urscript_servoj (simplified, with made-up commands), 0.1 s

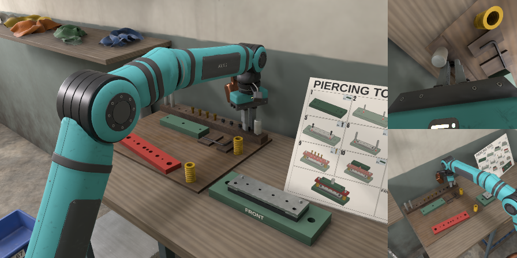R joints 14 26 74 0 80 -60, 893 -200 53, 0 0 -100, -72 69 0, 12. Base. Camera -111 -486 572, 81 39 -45, 40 -91 -6
servoj([0.2362, 0.4593, 1.2871, 0.0023, 1.3915, -1.0473])
rq_move(228)
set_base([0.000, 0.000, 0.0000])

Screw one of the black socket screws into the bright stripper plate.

servoj([0.2364, 0.4593, 1.2823, 0.0024, 1.3964, -1.0474])
rq_move(255)
set_base([0.000, 0.000, -0.0001])
